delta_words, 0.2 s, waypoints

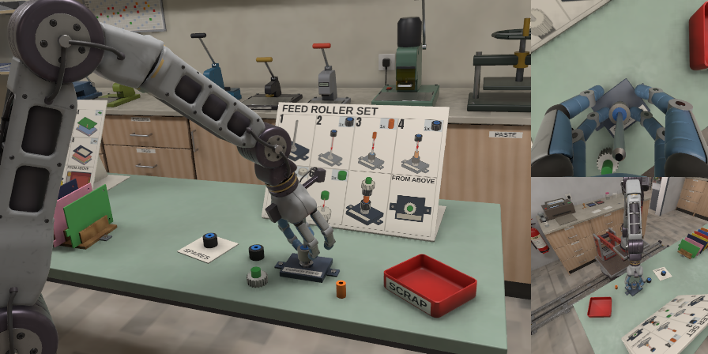R 55 497 913, 31 93 20, 54 0 -84, 43, tips 19 -29 146, 18 30 146, -18 21 147, -18 -21 147. Camera 552, -3 35 93, 100 8 0

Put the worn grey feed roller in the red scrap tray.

R right 0 close 1t500500500i500500500m500483493r500516494
